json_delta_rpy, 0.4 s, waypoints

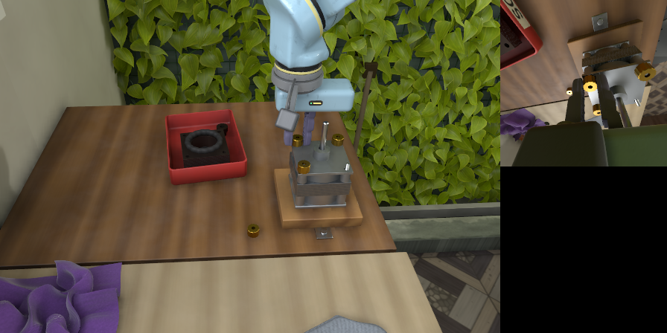R 521 -292 105, 0 1 -100, -100 5 0, 16. Camera 618 215 463, -5 -77 -63, -100 6 1

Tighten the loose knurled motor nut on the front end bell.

{"arm": {"position": {"x": -2.3, "y": -4.8, "z": -0.1}, "rotation": {"roll": -0.1, "pitch": 0.1, "yaw": -55.6}, "grip": 0.00}}
